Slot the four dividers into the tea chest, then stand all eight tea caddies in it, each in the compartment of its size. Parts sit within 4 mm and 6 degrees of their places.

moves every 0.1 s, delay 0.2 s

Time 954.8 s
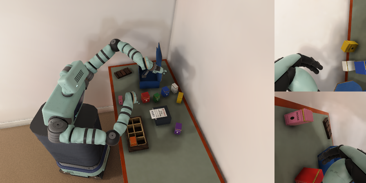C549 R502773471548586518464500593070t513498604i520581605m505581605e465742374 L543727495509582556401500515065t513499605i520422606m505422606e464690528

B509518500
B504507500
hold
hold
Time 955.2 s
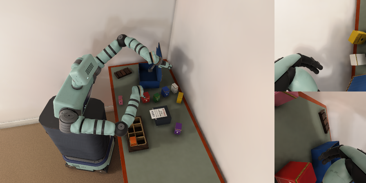C549 R512773483548586518464500593070t513498604i520581605m505581605e474742386 L552728507508582556401500515065t513499605i520422606m505422606e473690540

hold
hold
hold
hold
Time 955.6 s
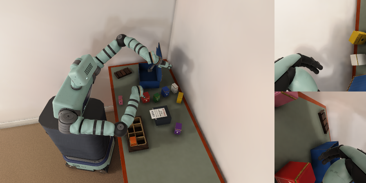C549 R511772482548586518464500593070t513498604i520581605m505581605e475742386 L551727506509582557401500515065t513499605i520422606m505422606e473690540

hold
hold
hold
R501502503500503500500
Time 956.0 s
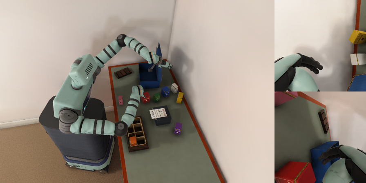C549 R512773483548586518464500593070t513498604i520581605m505581605e475742387 L552727507509582556401500515065t513499605i520422606m505422606e473690540

R503506506500505500500
R504510505500504500500
R506512503500503499500
R507513502
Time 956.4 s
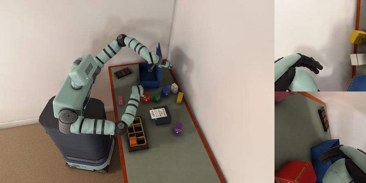C549 R512774484548586516468500595070t513498604i520581605m505581605e475742388 L552727507509582556401500515065t513499605i520422606m505422606e473690540

R506513501t500504500i500497500m500497500
R505509501t500510500i500491500m500492500
R503505501t500513500i500488500m500488500
Rt500511500i500489500m500488500
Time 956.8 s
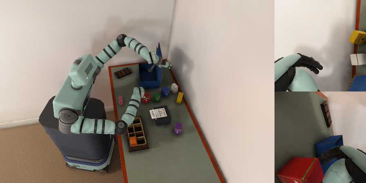C549 R516781485549586515470500596069t513499604i520580605m505580605e474746391 L552727507509582556401500515065t513499605i520422606m505422606e473690540

R499499499i500499500m500498500
Rt501516499i499496500m500496499
Rt502528495i499490499m500491497
Rt502528494i499486499m499487497
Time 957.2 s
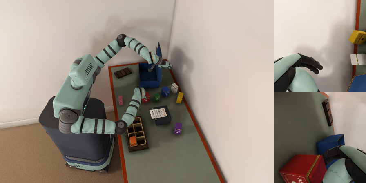C549 R517782486549586515470501596050t513508604i520570605m505570606e474747392 L552727507509582556401500515065t513499605i520422606m505422606e473690540

Rt502530492i499481497m499482496
R498497499t502530492 L499497499
R498491499t502529492m500483496 L502494495500498500500
R499482499501501500500t502528493i499484498m500485497 L506492489500495500500
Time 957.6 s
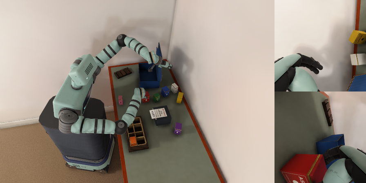C549 R517783486549586515470501596046t513511605i520570605m505571605e474747392 L552727507509582556401500515065t513499605i520422606m505422606e473690540

R499470499501505500500t502525495i499487499m500487498 L513498481499491500500
R495462499500510500500t501522496i499488499m500489498 L519508475499488500500
R481467499500514500500t501520496i499489499m500490498 L516525480499486499500
R466477498500516500500t501518497i499490499 L509539488499485499500
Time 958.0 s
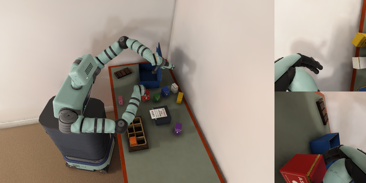C549 R517773486550586513476500597047t513511605i520570605m506570605e475742391 L557727501502583556400499505065t513499605i520422606m505422606e477689532

R457488497500517500500t501517497m499491498 L504544495498485499500
R454497497500517500500t501518497 L502545497498485499500
R454502497500517501500t501519497i499489499m499490498 L501546497499485499500
R457503496500515501500t501521496m500489498 L501545497499486499500
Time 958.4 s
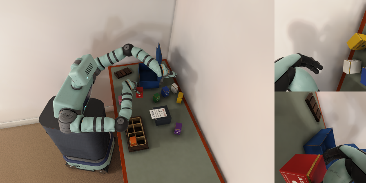C549 R502766484552585500500500600047t513510604i520570605m505570605e476732389 L561744496490584553402500482065t513499605i520422606m505422606e485696519

R468502497500511501500t501523496i499488499 L501544498498486499500
R479501498500508501500 L500540498498487499500
R489500499 L500529499499490500500
L499517499500494500500e504516485
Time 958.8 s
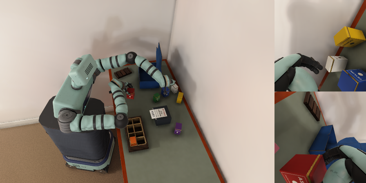C549 R486767483550586490520500598047t513510604i520570605m505570605e476729392 L562765495479585548408500460065t513499605i520422606m505422606e490707511

L498507499e502508491
L498500499e501504495
hold
hold
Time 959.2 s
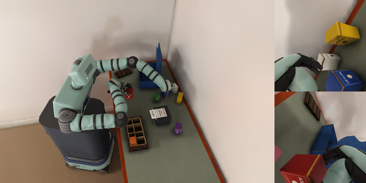C549 R485767483550586489522500597047t513510604i520570605m505570605e476728394 L562773495475586546412500453065t513499605i520422606m505422606e492713506

hold
hold
hold
L498497500
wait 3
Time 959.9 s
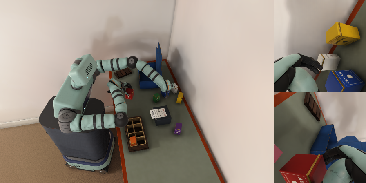C549 R485767483550586489522500597047t513510604i520570605m505570605e476728394 L562772495476586546412500453065t513499605i520422606m505422606e492713506

L498503502
L498508505
L497511507
L495512507500501499500
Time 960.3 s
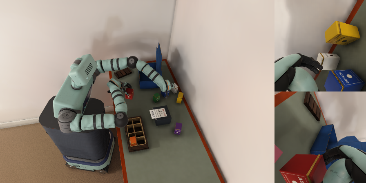C549 R485767483550586489522500597047t513510604i520570605m505570605e476728394 L562774496476586546412500453065t513499605i520422606m505422606e492713506

L494512507
L495511507t500498500i500501500m500502500
L496508505t500493500i500507500m500508500
L496505503t500489500i500510500m500511500
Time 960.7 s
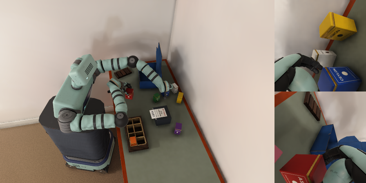C549 R485767483550586489522500597047t513510604i520570605m505570605e476728394 L560780499477586546411501454065t513499605i520422606m505422606e492715510

L497502501t500489500i500510500m500512500
Lt500491500i500509500m500505500
Lt500502500i500504500m500500499
Lt500495499i500502499m500504498
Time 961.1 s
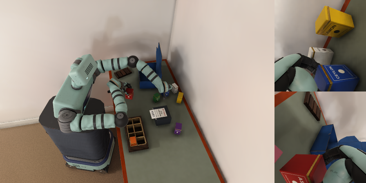C549 R485767483550586489522500597047t513510604i520570605m505570605e476728394 L560783501477586546411501454045t513490605i520432606m505433606e492716511

Lt501482497i499507499m500510498
Lt502470493i499512498m500514497
R499498498 L498496500t502469492i499514498m499515496
R500496494500503499500 L498491500t502468491i499516497m499517495
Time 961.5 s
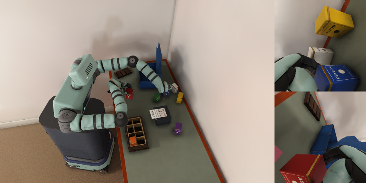C549 R485767483550586489522500597047t513510604i520570605m505570605e476728394 L560783501477586546411500454043t513489604i520434605m505434605e492716511

R501494488500506499500 L499486499t502470492
R504491478500510500500 L499484499t502472493i499515498m500516496
R507489469500514501500 L498484499t502475494i499513498m500514496
R508487465500516500500 L498489499t501477495i499511498m500513497
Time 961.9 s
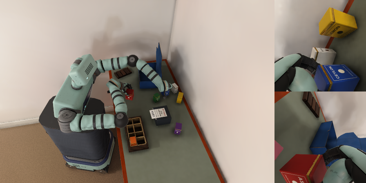C549 R486766479549586485529500596047t513510604i520570605m505570605e476727392 L560779501477586546411500454042t513488605i520434605m505434605e492715512

R508486463500517500500 Lt501480496i499509498m500511497
R508486462500518500500 Lt501482497i499508499m500510498
R509486463500518500500 Lt501484497
R509486463500518500500
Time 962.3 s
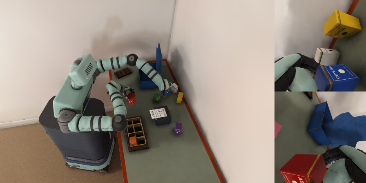C549 R490761463544586474551500586047t513510604i520570605m505570605e475720383 L560776501477586546411500454042t513489605i520434605m506434605e491713512

R509485462499518500500 Lt500482497
R509486462499518500500 Lt501479496i499510498m499512497
R509487463500518500500 Lt501477496
R509486462500518500500 Li499511499
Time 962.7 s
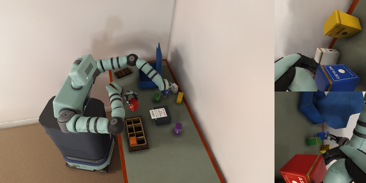C549 R494756446535586464572500569047t513510604i520570605m505570605e472711374 L560776501477586546411500454042t513489604i520434605m506434605e491713512

R509487462500517500500 Lm500512497
R509488462500517500500
R509490462499518500500 Li500511498
R509497464499518500500e492497485 Lt500478496i500510498
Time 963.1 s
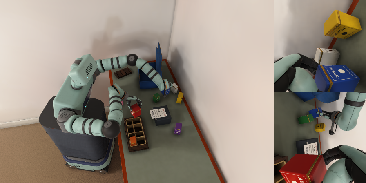C549 R498751429524587456588499548047t513510604i520570605m505570605e467704364 L560776501477586546411500454042t513489604i519434606m505435605e491713512

R508506468500517500500
R505515481500513500500 Lt500479496m499511497
R501521494500509500500
R499516500 Lt501479496
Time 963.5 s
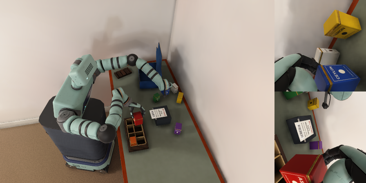C549 R502752414512587451597500524047t513510604i520570605m505570605e463701357 L560776501477586546411501454042t513489604i520435605m506435605e491713512

R499508501t500523496i500488499
hold
R498499500
hold
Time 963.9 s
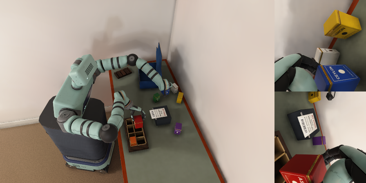C549 R503759414509587451598500518047t513510604i520570605m506570605e465704359 L560776501477586546411500454042t513489604i520435605m505435605e491713512

hold
R499500502499502500500
R500504503499503499500
R500510502500502499500
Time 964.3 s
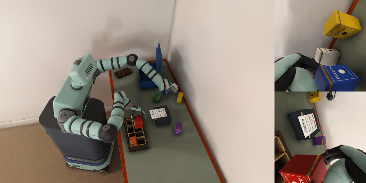C549 R502759414509586451598500518047t512510604i521569605m506570605e465704359 L560776501477586546411501454042t513489604i520435605m505435605e491713512

R499516501
R499516500
R499514499t502522496i499489499
R498510500
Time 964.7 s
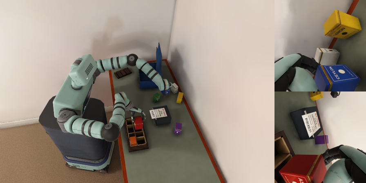C549 R503765415508586450599499515047t512510604i521569605m506570605e467706361 L560776501477586546411500454042t513489604i520435605m505435605e491713512

R498507500
R499505500
R499505500
R499502500
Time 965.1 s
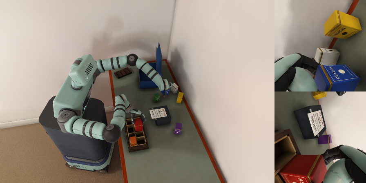C549 R503770414508586450599499515047t512510604i520569605m506570605e468709361 L560776501477586546411501454042t513489604i520435605m505435605e491713512

Rt503523496
hold
R499498500
R499499500
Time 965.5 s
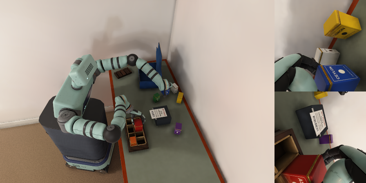C549 R503771414508586450599500515047t512510604i520569605m506570605e468710362 L560776501477586546411500454042t513489604i520435605m505435605e491713512

R499503499
R499508499
R500510499501501501500
R500510499
R499509499e502514498
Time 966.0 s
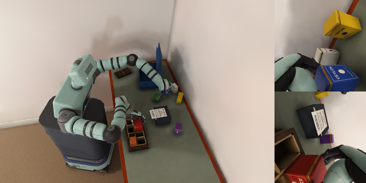C549 R503773414508586450599500516047t512510604i521569605m506570605e469712362 L560776501477586546411501454042t513489604i520435605m505435605e491713512

R499508499501500500500 Lt502479497i498509499m500512497
R499505499t504523496m499490498
R499503499t503517498i499492499m499492499
Rt501506500i500497500m500497500 Lt501478496
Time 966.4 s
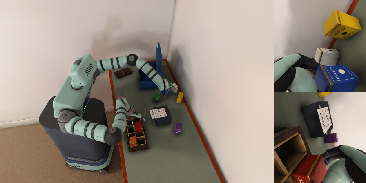C549 R503778414507587451599501515047t512510604i521569605m506570605e469716361 L560776501477586546411501454042t513489604i520434605m505435605e491713512

R499500500t499500500i500501500m500501500
Rt499499500i500501500m500502500 Lt501477495i500511498m500512496
Rt500499500i500502500m500502500
Rt500498500i500503500m500503500
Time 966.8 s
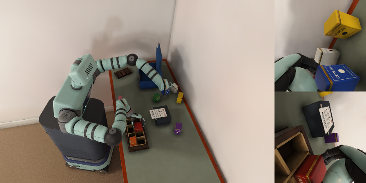C549 R503780414507587451599501515049t513508605i521570605m506570605e469717360 L560776501477586546411501454042t514489605i519434606m505435605e491713512

Rt500494500i500506500m500505500
Ri500504500
Rt500497500m500502500
Lt500478496i499509499m499511497
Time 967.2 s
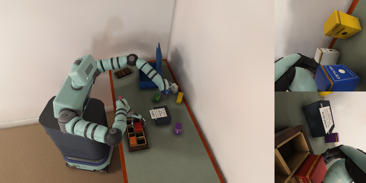C549 R503780413507587451599501515056t512505605i521574605m506574605e469717360 L560776501477586546411501454042t514489605i520435605m506435605e491713512

hold
hold
hold
hold
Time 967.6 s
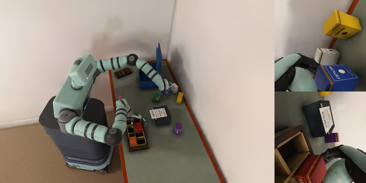C549 R503780413507587451599501515061t512502605i521576605m506576605e469717360 L560776501477586546411501454042t513489605i520434606m505435605e491713512

R499491500 L496493495500502500500
R499482500t501497500i499503500m500503500 L493487488500505500500
R498474500500498500500t501496500i499505500m500505500 L488479479500509499500
R499470500499495500500 L484472472500513498500t500479496m500511497
R506469500499490499500t500498500 L482467468501515498500
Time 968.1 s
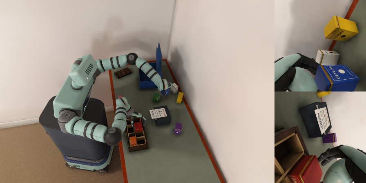C549 R503775414507587451599501515064t513501605i520577605m506578605e469715360 L558773497479586547409501459042t513489605i520434606m505435605e491711512

R514472500498485499500 L482466467501516499500e493478496
R524484499498483499500 L482467466500516499500e494480494
R531495499498483499500 L482467465500516499500e493482495
R534502500498483499500 L483467466500516499500
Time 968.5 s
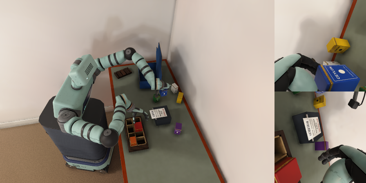C549 R508763414516586452595500533070t513498604i520580605m506581605e466711356 L551759483494586551402504482042t513489605i520434606m505435605e487700513

R535505500498482498500 L483467467500515498500
R534505501498482498500 L482465467500515498500
R533506501498483498500 L481466467500516499500
R534507500499483497500 L482466468499516499500
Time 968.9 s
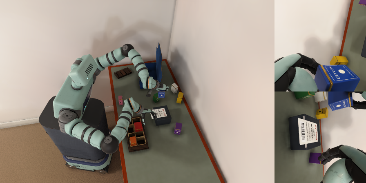C549 R524764414530584455583501556070t513498605i520580605m506581605e465719352 L545745467509585551400507506042t513489605i520434606m505435605e484691512

R534508500499482497500 L483467468499516498500
R534508500499482498500 L483468469499515498500
R534508500499483498500 L484471471500514499500
R534508501499483498500 L488477479500511499500
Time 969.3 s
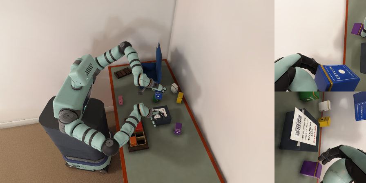C549 R540767414543582462565501576070t513498605i520580605m506581605e465726351 L538731452523585547405509530042t513489605i520434606m505435605e480685510

R534508501499482497500 L492485488499507499500
R533508501499483497500 L496492495
R530507500500485497500
R522505500500489498500
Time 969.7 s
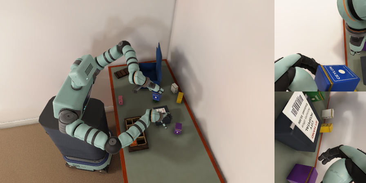C549 R556771414554580474543501590070t513498605i520580605m506581605e468731356 L534723444531585542411511544042t513489605i520434606m505435605e478682508

R513503501500493499500
R505500501500496499500 L498498500
hold
hold
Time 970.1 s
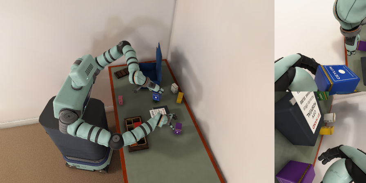C549 R566773415558579482529500596070t513498605i520580605m506581605e471735364 L534723444531585542411511543042t513489605i520434606m505435605e478682508

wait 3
L499499501
R497498501
hold
L499498501
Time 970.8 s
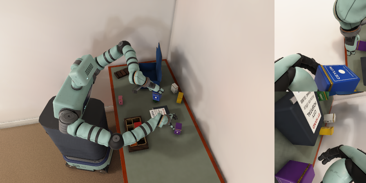C549 R566773415559579483528500596070t513498605i520580605m506581605e471736364 L534723444531585542411511543042t513489605i520434606m505435605e478682508

hold
hold
R502502501500498500500
R506506502500496500500
R508509501500497500500
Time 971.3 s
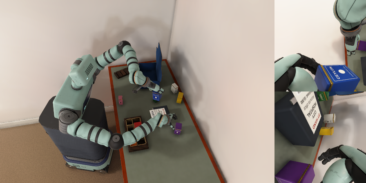C549 R566774415559579483528500596070t513498605i520580605m506581605e471736364 L534723444531585542411511543042t513489605i520434606m505435605e478682508

R508511499500498499500
R508511498
R507510498t500503500i500498500m500497500
R505508499t500508500i500492500m500492500
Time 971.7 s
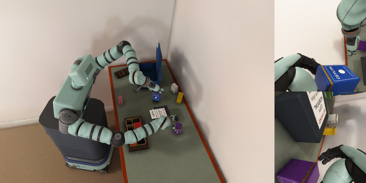C549 R570779415560579486523500597070t513498605i520580605m506581605e473739370 L534723444531585542411511543042t513489605i520434606m505435605e478683508

R502505499t500512500i500488500m500488500
R500501500t500511500i500489500m500488500
Rt500504500i500499500m500498500
Rt501512499i500497500m500496499
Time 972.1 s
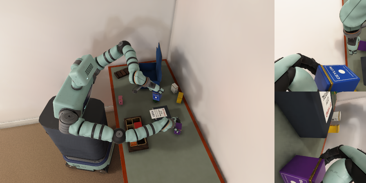C549 R573783414560579486523500597052t513507605i520571605m506571605e474742375 L534723444531585542411511543042t513489605i520434606m505435605e478682508

Rt501524496i499491499m499491498
Rt502530494i499486499m499486497
Rt502528494i499485498
Rt502531492i499481497m500482495
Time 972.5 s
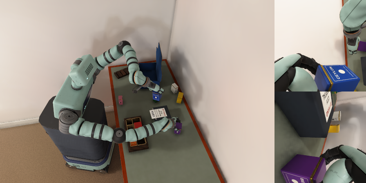C549 R573783414560579486523500597047t513510604i520570605m505570605e474742376 L534723444531585542411511543042t513489605i520434606m505435605e478682508

Rt502530493i499482497m500482496
R496497499t502528493i499483497m500484496
Rt501527494i499485498m499486497
Rt501524495i499488498m499488497
Rt501522496i499489499m499489498
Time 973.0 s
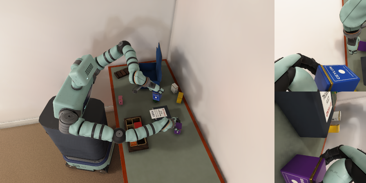C549 R573783414560579486523500597046t513510605i520569605m506569605e474742375 L534723444531585542411511543042t513489605i520434606m505435605e478682508

Rt501520497i499490499m500490498
Rt501519497
R497493500t501518497 L497499497500502500500
R497485500m500491498 L494502492500504500500
R496474500500501500500t501520497m499490498 L489506482501508501500
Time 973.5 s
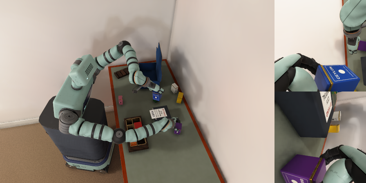C549 R573782414560579486523500597047t513509605i520569605m506569605e473742375 L534723444531585542411511544042t513489605i520434606m505435605e478682508

R496462499500503500500t501523496i499488499m499489498e501478496 L484510471501513501500
R493458488500505500500t501524496m499488498 L481513464500516501500
R487462474500506500500 L479515460500517502500
R483469464500507500500 L478516459501518502500
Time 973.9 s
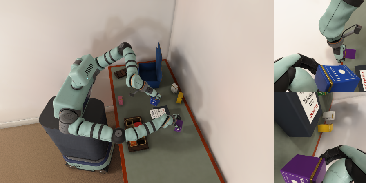C549 R572770413560579484526500596047t513509604i519569605m505569605e474736372 L529727434536585538418509557042t513489605i520434606m505435605e480684505

R482476457500507500500 L479515458501519502500
R481480455500507500500 L479515459501518502500
R480482455500507501500 L480516460501518501500e504515478
R480482455500506500500 L480517461501519501500
